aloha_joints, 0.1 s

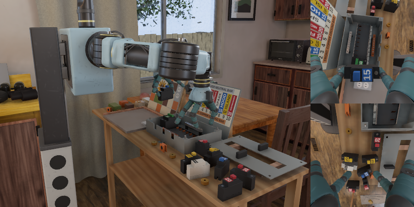R joints 85 74 -94 124 -96 84 -136, 389 -275 166, 0 0 -100, 99 12 0, 112, tips 19 -92 115, 19 92 115, -19 34 131, -19 -34 131. L joints 78 54 -83 119 -92 65 -103, 432 80 204, 10 -44 -89, -97 -24 0, 112, tips 19 92 115, 19 -92 115, -19 -45 132, -19 43 132. Torso joints 749. Base. Camera -147 -1078 497, 39 88 -26, 91 -41 -2
[1.364, 0.940, -1.444, 2.082, -1.599, 1.136, -1.790, 1.00, 0.019, 0.092, 0.115, 0.019, -0.092, 0.115, -0.019, -0.045, 0.132, -0.019, 0.043, 0.132, 1.488, 1.286, -1.635, 2.169, -1.674, 1.464, -2.372, 1.00, 0.019, -0.092, 0.115, 0.019, 0.092, 0.115, -0.019, 0.034, 0.131, -0.019, -0.034, 0.131, 0.749, 0.000, 0.000, 0.000]

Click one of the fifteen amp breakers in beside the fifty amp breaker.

[1.301, 0.735, -1.488, 1.887, -1.641, 1.085, -1.908, 1.00, 0.019, 0.092, 0.115, 0.019, -0.092, 0.115, -0.019, -0.025, 0.131, -0.019, 0.027, 0.131, 1.488, 1.287, -1.635, 2.171, -1.673, 1.464, -2.371, 1.00, 0.019, -0.092, 0.115, 0.019, 0.092, 0.115, -0.019, 0.034, 0.131, -0.019, -0.034, 0.131, 0.748, 0.000, 0.000, 0.000]
